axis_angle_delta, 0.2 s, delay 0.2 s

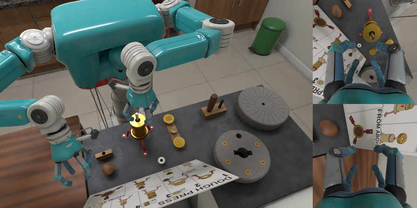R 515 -247 168, 57 4 -82, 54 -77 34, 58, tips 0 -36 123, 36 0 123, 0 36 123, -36 0 123. L 431 -10 238, 5 -4 -100, -100 -9 -4, 52, tips 0 36 123, 36 0 123, 0 -30 123, -28 0 123. Base. Camera 772 -101 769, -55 23 -81, 38 92 0

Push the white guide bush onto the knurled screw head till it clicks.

right position: 0.1 0.1 -0.1; rotation: -0.33 0.94 0.07 0.1; gripper: 5.8; thumb: 0.0 0.0 0.0; index: 0.0 0.0 0.0; middle: 0.0 0.0 0.0; ring: 0.0 0.0 0.0
left position: 7.9 2.7 -6.8; rotation: -0.13 -0.08 0.99 24.2; gripper: 4.2; thumb: 0.0 -0.7 0.0; index: -0.8 0.0 0.0; middle: 0.0 0.3 0.0; ring: 0.2 0.0 0.0
base: 0.0 0.0 0.0
